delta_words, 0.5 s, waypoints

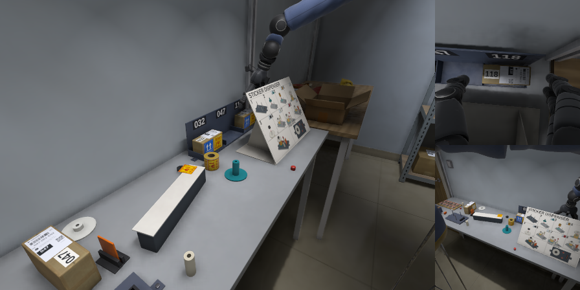R 160 303 1106, -29 93 23, 58 -2 81, 152, tips 0 -90 176, 15 88 178, -15 89 178. Base. Camera 458, -1 45 89, 100 3 0

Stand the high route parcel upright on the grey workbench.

R left 49 up 106 near 94 tipnear 14 cw 25 tipright 8 close 1t500493497i500507497m500507497 B500500500
